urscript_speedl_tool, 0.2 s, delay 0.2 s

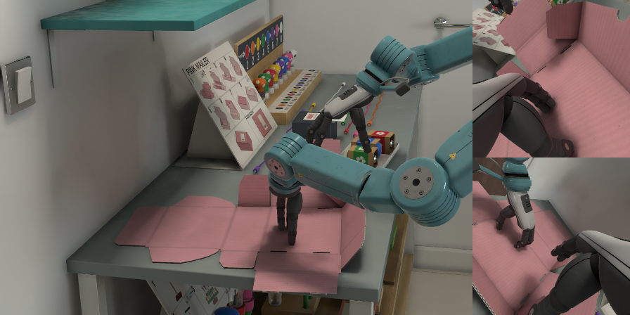R 206 501 1606, -4 100 0, -99 -4 -11, 96, tips 15 -12 123, 21 106 124, 4 107 126. L 88 636 1485, -1 100 1, 6 1 -100, 58, tips 15 -10 124, 21 -84 125, 4 -84 125. Base. Camera 653, -1 30 95, 100 3 0

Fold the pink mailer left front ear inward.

speedl(in_tool([0.095, -0.027, 0.112, -0.32, -0.04, 0.55]), a=5) # right
rq_move(0) # right
set_thumb([0.000, 0.000, 0.000]) # right
set_index([0.000, 0.000, 0.000]) # right
set_middle([0.000, 0.000, 0.000]) # right
speedl(in_tool([0.000, 0.000, 0.000, 0.00, 0.00, 0.00]), a=5) # left
rq_move(85) # left
set_thumb([0.001, 0.005, 0.005]) # left
set_index([0.000, 0.000, 0.000]) # left
set_middle([0.000, 0.000, 0.000]) # left
set_base([0.000, 0.000, 0.00])
